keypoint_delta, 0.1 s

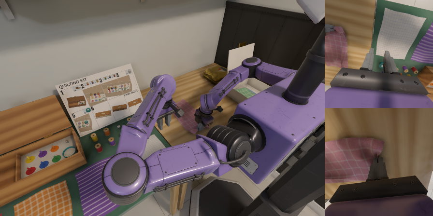R 203 704 605, -4 100 7, 47 8 -88, 2. L -4 537 484, 0 100 0, -84 0 -54, 29. Base. Camera 717, -1 67 74, 100 2 0

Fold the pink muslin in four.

R501502500502501496497500504 L500500501500500499500500499 B500500500
